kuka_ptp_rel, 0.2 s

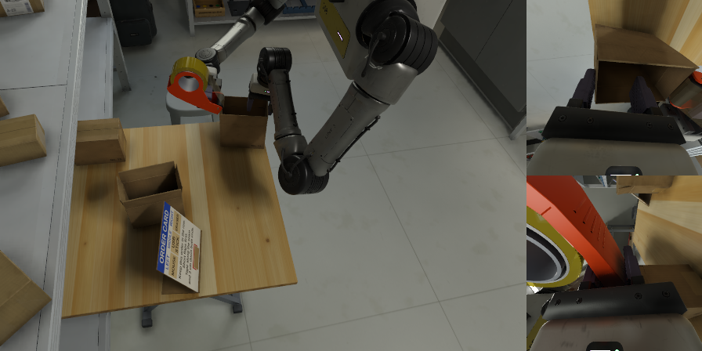R joints 16 37 -49 100 133 -35 159, 421 -59 271, 18 98 -4, 19 -7 -98, 30. L joints 25 12 -76 126 20 -115 -17, 255 -26 257, 17 -4 -98, 96 -20 18, 56. Torso joints 234. Base. Camera 485 826 1079, -18 -57 -80, -98 21 7

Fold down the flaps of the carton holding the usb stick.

R: PTP_REL {A1 -1.36, A2 0.02, A3 -0.04, A4 0.81, A5 -0.30, A6 0.57, A7 -0.84}
R: GRIP(0.0)
L: PTP_REL {A1 0.77, A2 0.15, A3 0.80, A4 -2.08, A5 0.63, A6 1.78, A7 -1.19}
L: GRIP(55.7)
